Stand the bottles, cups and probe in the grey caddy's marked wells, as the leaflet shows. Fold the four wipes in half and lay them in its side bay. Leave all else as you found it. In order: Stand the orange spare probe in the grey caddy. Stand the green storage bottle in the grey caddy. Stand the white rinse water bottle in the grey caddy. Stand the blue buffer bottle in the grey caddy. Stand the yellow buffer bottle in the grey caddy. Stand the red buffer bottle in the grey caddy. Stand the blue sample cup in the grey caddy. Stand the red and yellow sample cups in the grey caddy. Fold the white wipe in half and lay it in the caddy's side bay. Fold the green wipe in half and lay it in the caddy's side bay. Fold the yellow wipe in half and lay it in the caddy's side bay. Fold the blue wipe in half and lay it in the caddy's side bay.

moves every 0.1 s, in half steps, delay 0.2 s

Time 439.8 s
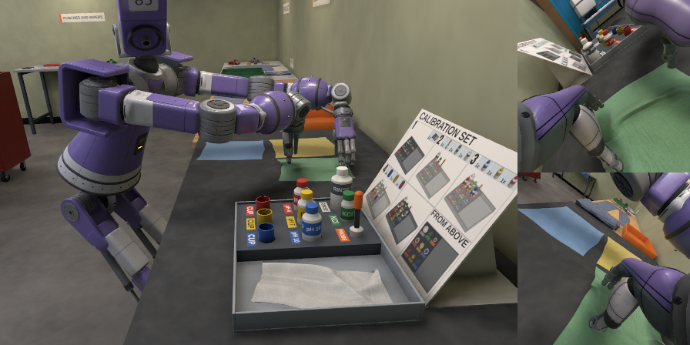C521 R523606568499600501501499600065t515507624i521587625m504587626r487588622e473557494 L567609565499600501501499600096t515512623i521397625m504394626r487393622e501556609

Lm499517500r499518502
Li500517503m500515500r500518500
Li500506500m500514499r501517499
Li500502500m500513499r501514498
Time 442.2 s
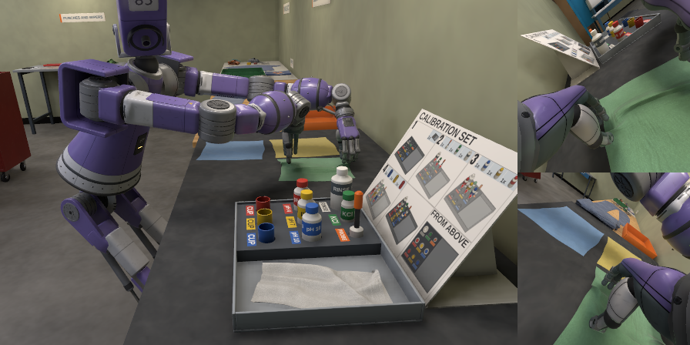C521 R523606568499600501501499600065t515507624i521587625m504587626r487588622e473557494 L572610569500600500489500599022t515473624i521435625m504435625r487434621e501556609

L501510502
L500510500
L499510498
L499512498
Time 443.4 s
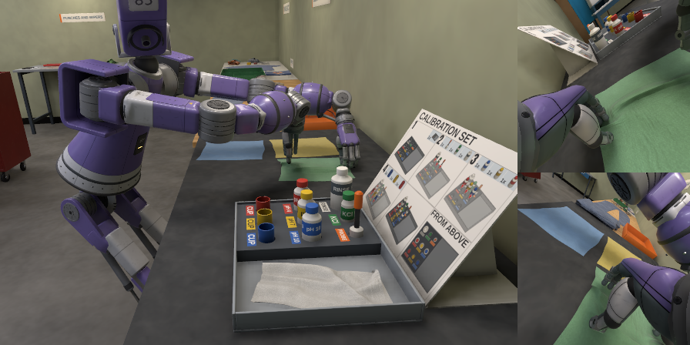C521 R523606568499600501501499600065t515507624i521587625m504587626r487588622e473557494 L572616569500600500489500599022t515472625i521435626m505435625r487434621e502558605

hold
Lt500494500i500506500m499505500r500505500
hold
Lt500494500i500507500m500505500r500505500
Lt500495500i500507500m500505500r500505500
Lt500495500i500507500m500505500r500505500
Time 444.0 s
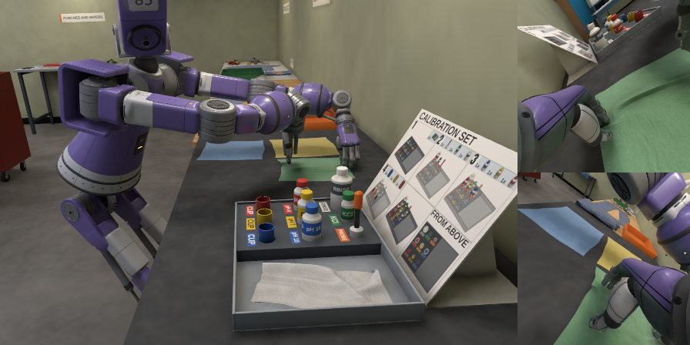C521 R523606568499600501501499600065t515507624i521587625m504587626r487588622e473557494 L572616569500600500489500599015t515468625i521438626m504438625r487438621e502558605

Lt500495500i500508499m500505500r500505500
Lt500494500i500509499m500505500r500505500
Lt500494500i500507499m500505500r500505500
Lt500493499i500506498m500506499r500505500
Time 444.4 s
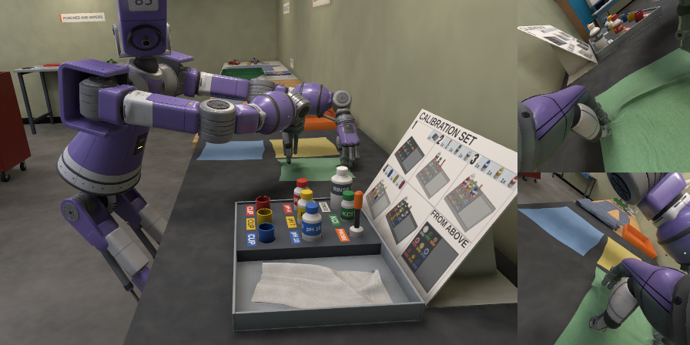C521 R523606568499600501501499600065t515507624i521587625m504587626r487588622e473557494 L572616569500600500489500599001t515462625i521447626m504445626r487444622e502558605

Lt500497499m500506499r500505500
Lt500489496i499507497m500503498r500505500
Lt503471488i497515494m501507496
Lt505456477i496522488m501511493
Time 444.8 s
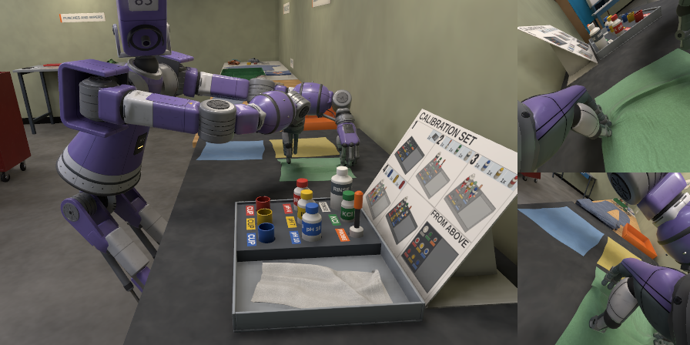C521 R523606568499600501501499600065t515507624i521587625m504587626r487588622e473557494 L572616570500600500489500599000t515463626i522451625m504449626r487450622e502558605

Lt506453473i495524487m501512494
Li493522488m502511494
Li495525486
hold
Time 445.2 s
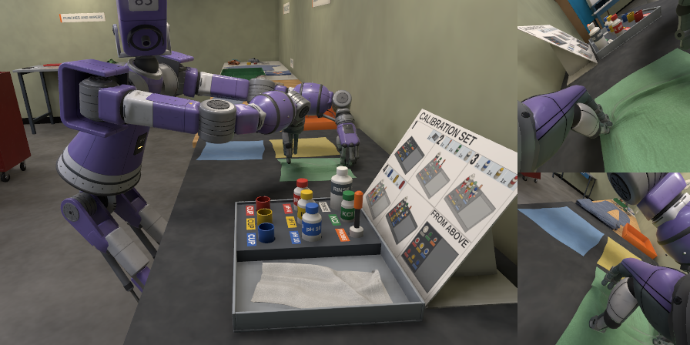C521 R523606568499600501501499600065t515507624i521587625m504587626r487588622e473557494 L572616570500600500489500599000t514457624i522451625m505450625r487453622e502558605

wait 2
L500502500
L500500500
L500494500
L499488498500502500500
L498482501500504500500
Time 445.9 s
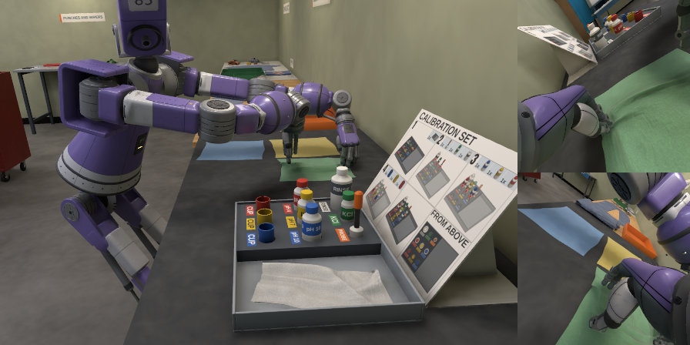C521 R523606568499600501501499600065t515507624i521587625m504587626r487588622e473557494 L572615570500600500489500599000t515456624i523451625m507450625r487453622e502558605

L498480501
L498478501500502500500
L499480498500502500500
L499480498500504500500
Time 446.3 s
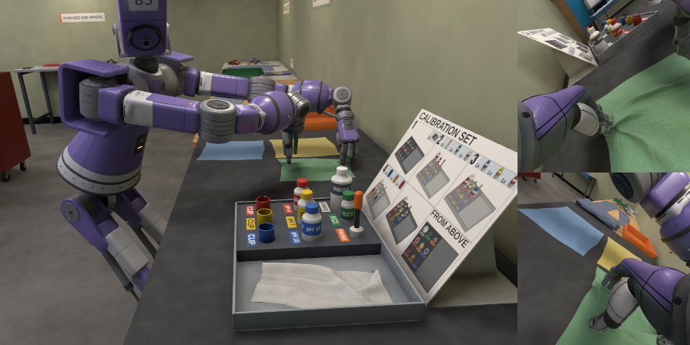C521 R523606568499600501501499600065t515507624i521587625m504587626r487588622e473557494 L572613570500600500491500600000t515456624i523451625m507450625r487453622e502557606

L499480498
L498480501500504500500
L498482501
L498480501498504501500
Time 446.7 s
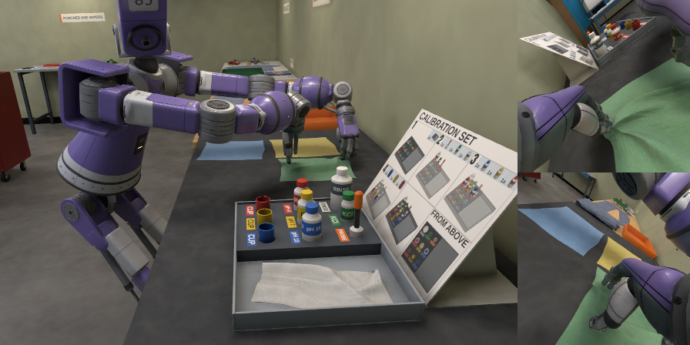C521 R523606568499600501501499600065t515507624i521587625m504587626r487588622e473557494 L571608569500600500493500600000t515456624i523451625m507450625r487453622e502555607

L497482500
L499486498500502500500
L498490501
hold
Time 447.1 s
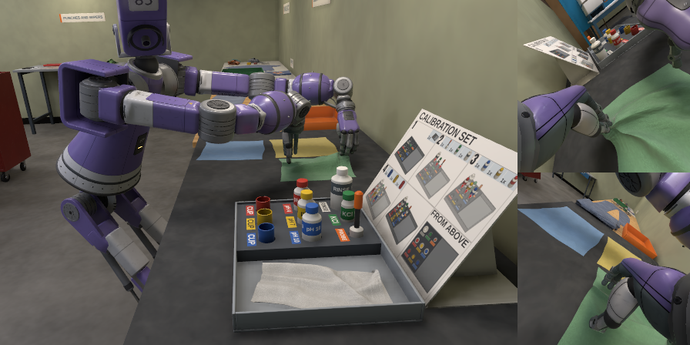C521 R523606568499600501501499600065t515507624i521587625m504587626r487588622e473557494 L571604569500600500495500600000t515456624i523451625m507450625r487453622e502553607

L500498500
hold
hold
hold
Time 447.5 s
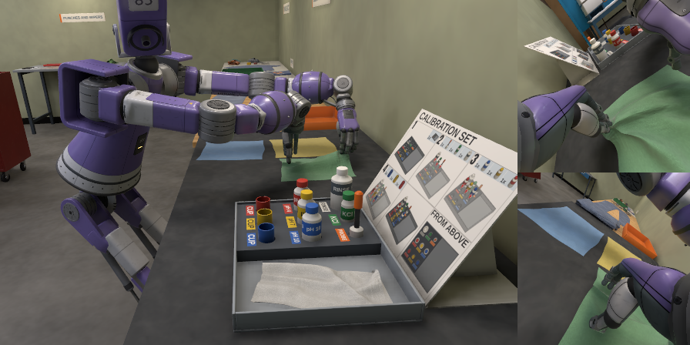C521 R523606568499600501501499600065t515507624i521587625m504587626r487588622e473557494 L571603570500600500495500600000t515456624i523450625m507450625r487453622e502553608

hold
R498502497499500498500t500494500i500505500m500505500r500505500
R495504494497500500500t500489500i500511500m500511500r500510500
R494506492496502501500t500485500i500514500m500515500r500514500
R496508491494502499500t500486499i500510500m500514500r500514500
R494508489496502498500i500508498
